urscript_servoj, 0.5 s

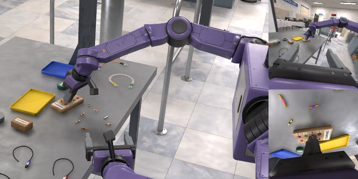R joints 102 7 46 48 88 65 -135, 731 -167 35, 39 -17 -90, 39 92 0, 4. L joints 126 94 44 109 13 -62 99, 481 279 197, 35 -93 -7, -93 -36 1, 94. Torso joints 719. Camera 285 1258 894, 12 -87 -48, -98 -18 9
servoj([1.7799, 0.1277, 0.7966, 0.8375, 1.5387, 1.1316, -2.3580]) # right
rq_move(244) # right
servoj([2.1949, 1.6439, 0.7675, 1.9005, 0.2221, -1.0810, 1.7259]) # left
rq_move(0) # left
set_torso([0.719])

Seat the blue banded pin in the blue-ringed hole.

servoj([1.7787, 0.1266, 0.7970, 0.8345, 1.5396, 1.1325, -2.3601]) # right
rq_move(204) # right
servoj([2.1950, 1.6429, 0.7674, 1.8999, 0.2231, -1.0810, 1.7255]) # left
